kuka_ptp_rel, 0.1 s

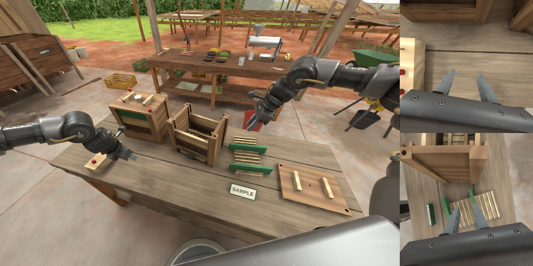R joints 111 53 -114 100 -61 18 -108, 553 -336 1050, 14 32 -94, 92 -39 0, 30. L joints 94 40 -111 104 -56 -16 -67, 577 258 928, 33 -12 -94, -59 -80 -11, 52. Torso joints 782. Base. Head -11 45. Camera 130 -15 1480, 69 -13 -71, -18 -98 0

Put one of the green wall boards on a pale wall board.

R: PTP_REL {A1 -2.16, A2 0.27, A3 -0.94, A4 -2.36, A5 1.21, A6 -0.19, A7 -3.47}
